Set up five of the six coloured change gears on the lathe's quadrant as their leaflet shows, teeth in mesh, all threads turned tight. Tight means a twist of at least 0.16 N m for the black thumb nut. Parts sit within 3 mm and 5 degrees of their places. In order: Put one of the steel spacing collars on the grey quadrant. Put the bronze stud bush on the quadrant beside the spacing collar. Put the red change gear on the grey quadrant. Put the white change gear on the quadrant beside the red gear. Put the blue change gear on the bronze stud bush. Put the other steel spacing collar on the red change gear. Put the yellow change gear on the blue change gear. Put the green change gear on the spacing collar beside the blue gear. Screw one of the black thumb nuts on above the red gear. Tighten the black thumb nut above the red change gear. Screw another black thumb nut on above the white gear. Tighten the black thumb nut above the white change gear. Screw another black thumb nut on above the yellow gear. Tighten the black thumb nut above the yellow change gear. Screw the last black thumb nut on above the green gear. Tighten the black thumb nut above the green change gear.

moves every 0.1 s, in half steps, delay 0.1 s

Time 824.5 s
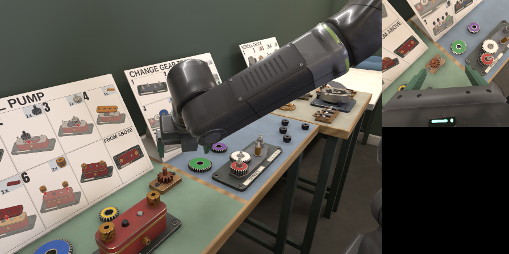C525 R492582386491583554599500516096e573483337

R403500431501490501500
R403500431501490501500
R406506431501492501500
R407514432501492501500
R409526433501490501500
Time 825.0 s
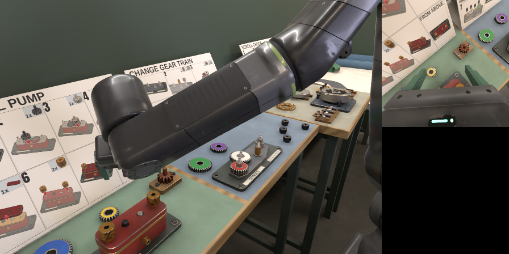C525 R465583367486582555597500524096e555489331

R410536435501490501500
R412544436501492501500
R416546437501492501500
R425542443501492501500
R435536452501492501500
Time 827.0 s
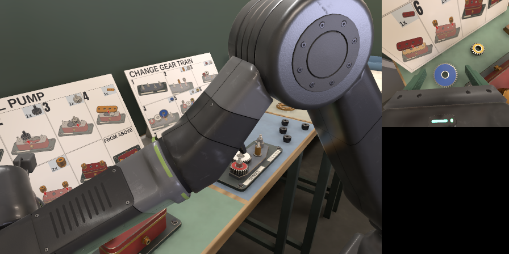C525 R431601342480580556594500533096e524511316

R500532497500506500500
R501528499500504500500
R501520501
R501512501499502501460
R503504500499500501460
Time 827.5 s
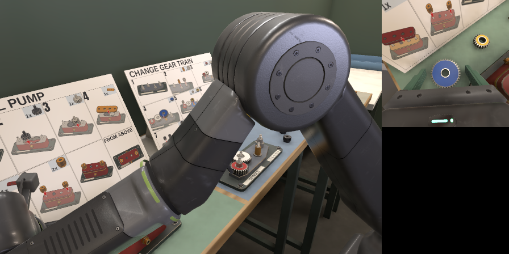C525 R431609341483580557596500529096e520516315

R503498500500500500460
R503496500500500500460
R500498500500500500460
R500498500500500500490
R503498500500500500490
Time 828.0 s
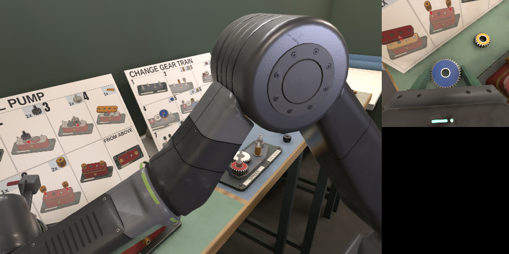C525 R431610342484581557596500528075e519516315

R503498500500500500490
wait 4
R504490501
R507480504
R517456511499504501500
R529436519499508501500
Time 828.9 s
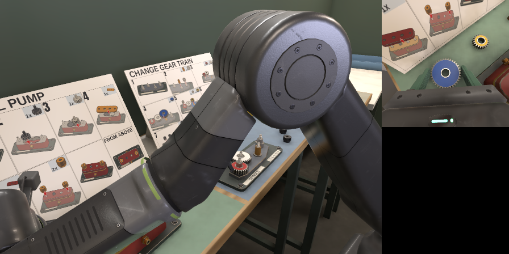C525 R432607342484581557596500528075e520515316

R545414528499510501500
R558406538499514499500
R569414546499516499500
R579436553497516500500
R591458561497516500500
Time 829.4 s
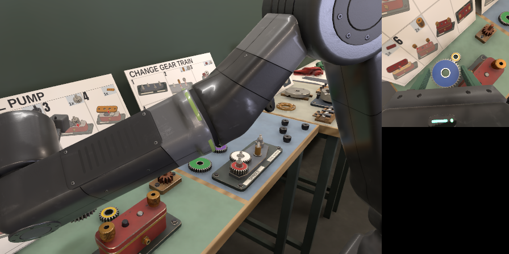C525 R446586352490582556599500516075e534502322

R598478568500516500500
R601490571500516500500
R604496570499516499500
R605498572499516499500
R605498572501516499500
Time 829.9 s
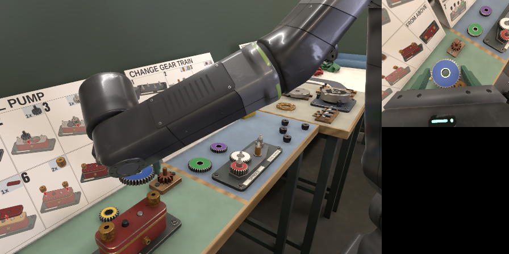C525 R473582371499583556600500501075e552490331

R605496572501516499500
R605496572501516499500
R605496572500518500500
R605498572500518500500
R605500572501516499500
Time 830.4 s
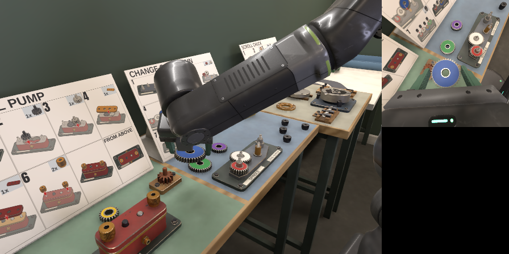C525 R501582391508583555599500486075e569484338

R604504570503516500500
R603510572503516500500
R603516572503516497500
R603520572504516498500
R600522569504516498500
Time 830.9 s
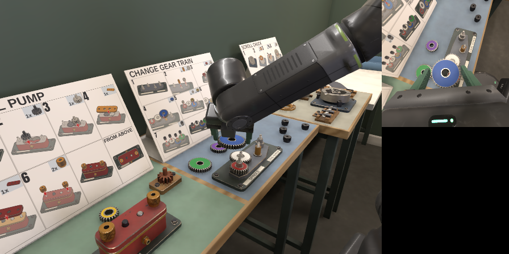C525 R530586411517582555596500471075e580481341

R591520564503514500500
R577516553503512500500
R555510538504508498500
R533504523501504499500
R513500510
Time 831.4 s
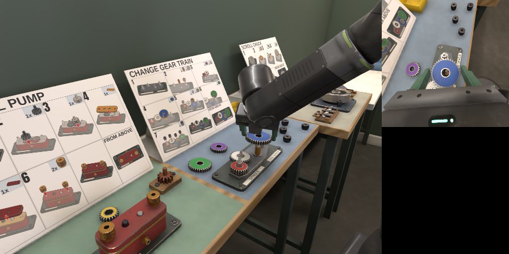C525 R550591426523581554592500461075e583481346

R503498503
hold
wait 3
R497500497
hold
hold
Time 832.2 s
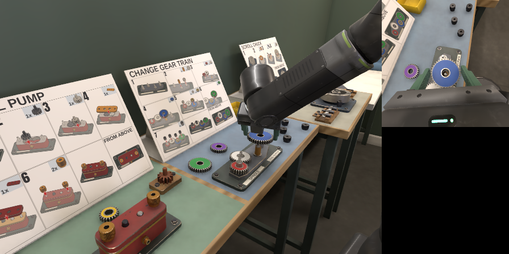C525 R551591426523581554592500461075e583481347

hold
R500500500
R500506500501502499500
R500514500
R500520500500502500500
R501522499
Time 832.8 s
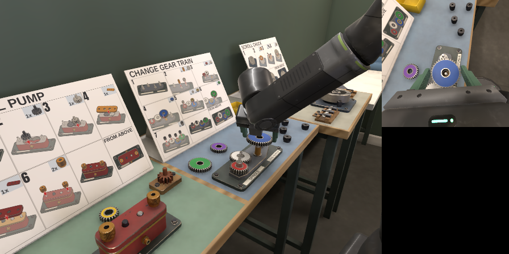C525 R550593426524580554592499460075e581482348

R501524499
R501526499
R501524499
R501522499
R501518499
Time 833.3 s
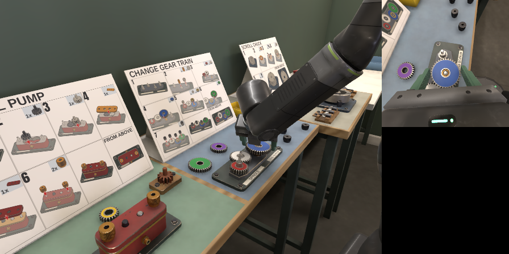C525 R550600426524581554591500459075e576483352

R501512499
R500506500
hold
hold
R501500499500500500517
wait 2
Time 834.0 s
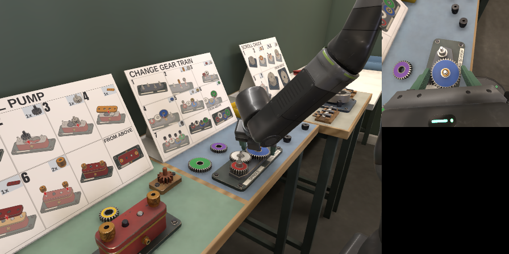C525 R551603427524581554591500459075e574484354

hold
hold
hold
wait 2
R500492500
R500484503500502503500
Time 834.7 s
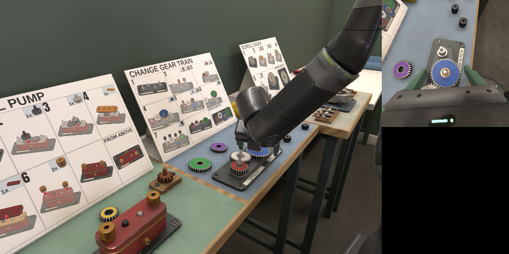C525 R551603426524581554591500459092e574484354

R499472510503510511500
R498462523506522520500
R496454543509540534500
R492452558513554548460
R491450568514564555460
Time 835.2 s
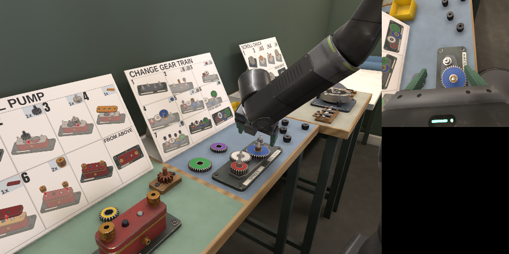C525 R549594434520582553578520440092e579483352

R490450575513572559460
R490450578509574561500
R491452577509574561467
R494456577506574561500
R501464578505574559500
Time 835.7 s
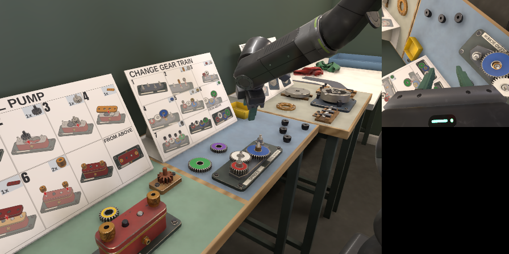C525 R547581454508586551502551414052e581483356

R511474579502574559500
R519484581499574559500
R527490583497576558500
R531496584495576558500
R532500583492576558500
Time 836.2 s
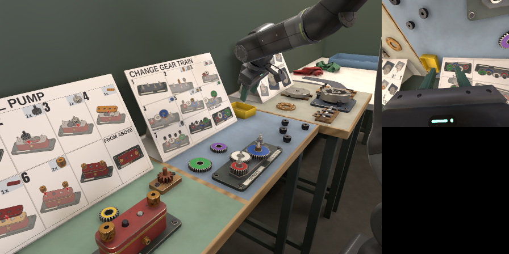C525 R551576477495587549422527443047e580486367

R534500581490576557500
R534498581488576557500
R531498581485576557500
R522502579483576556500
R509508578480574556500
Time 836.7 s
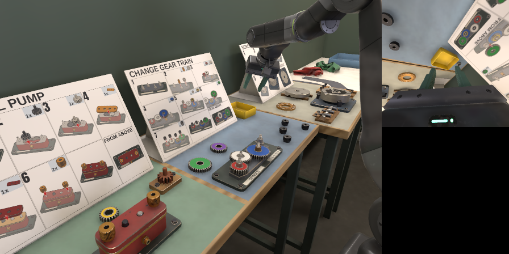C525 R559576501482587546404474512047e581493385

R489518572479574554500
R472528567476576554500
R458536562473576555500
R451538561472574553500
R447540560469572553500
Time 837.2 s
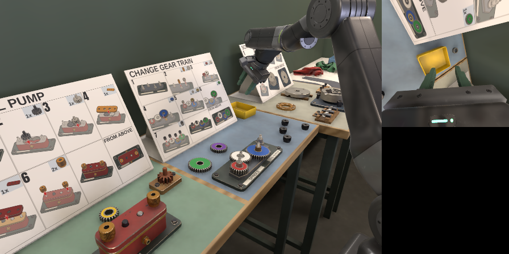C525 R553584520469585543460447575047e579506404

R447540560468574555500
R448540561465574552500
R448538561463570551500
R452536554465564546500
R460530545469554539500
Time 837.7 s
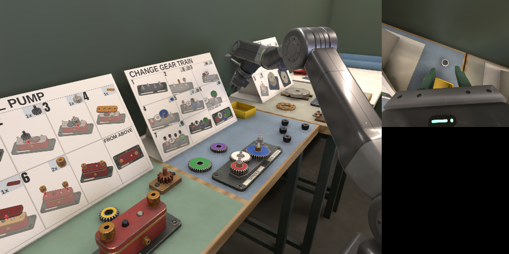C525 R538595538457581540540477589047e574527421

R471518531478538529500
R484510517488524519500
R493502507
R497498500499502501500
R500498497500500500500
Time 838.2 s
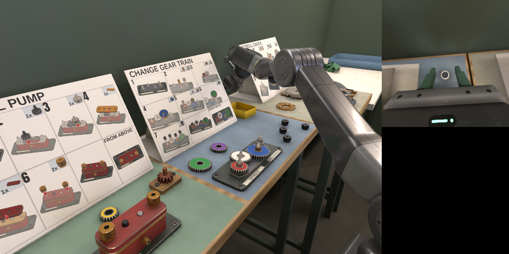C525 R533600544452579539564500577047e572541429

hold
hold
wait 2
R498496496
R500496494
hold
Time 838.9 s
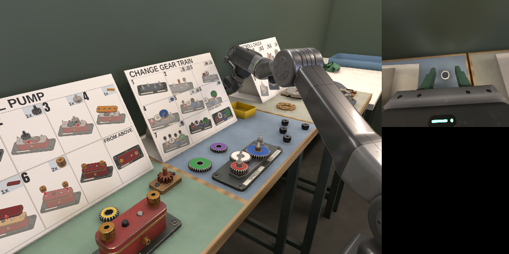C525 R533600544452579539564500577047e571541429

hold
hold
R500504497
R498512496
R498524496
R500532494
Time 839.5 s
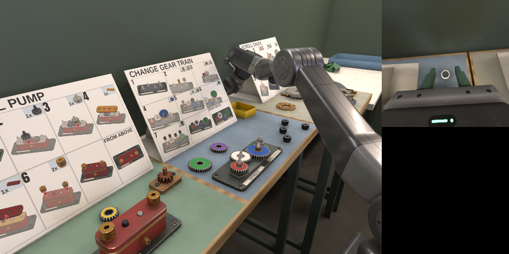C525 R533602544452579539564500577047e571541429

R501534496
R500526497
R500518497
R500510497500500500460
R500502497500500500460
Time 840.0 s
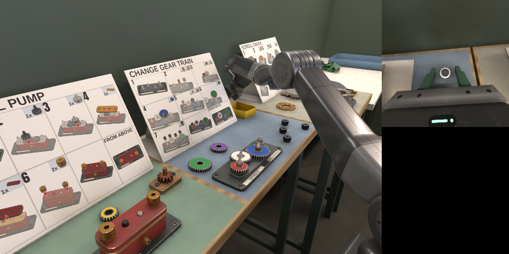C525 R533610543452579539564500577047e571542429

R500498497500500500460
hold
R500496497500500500464
hold
hold
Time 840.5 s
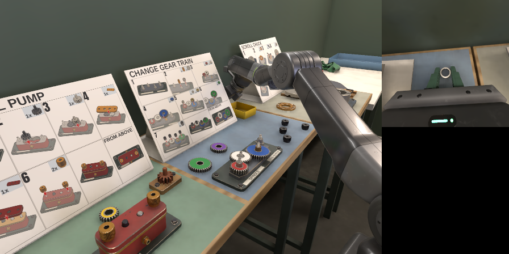C525 R533610543452579539564500577026e571543430

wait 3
R501490496
R505480491
R516462483
R528444474
R544428462501498499500
R555418450501496499500
